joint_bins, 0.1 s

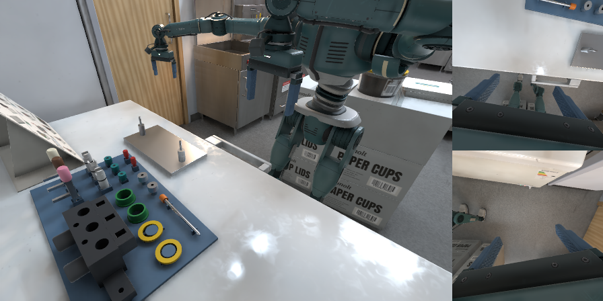R joints 94 76 -108 37 -79 83 -66, 362 -728 135, -1 0 -100, 45 -89 0, 110. L joints 108 25 -96 80 -74 94 -125, 515 110 286, 0 0 -100, 0 -100 0, 110. Torso joints 464. Base. Camera 937 437 498, -55 -62 -56, -76 65 2

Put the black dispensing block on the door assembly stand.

131 128 129 128 125 131 128 255 128 128 128 128 128 128 128 255 128 128 128 128
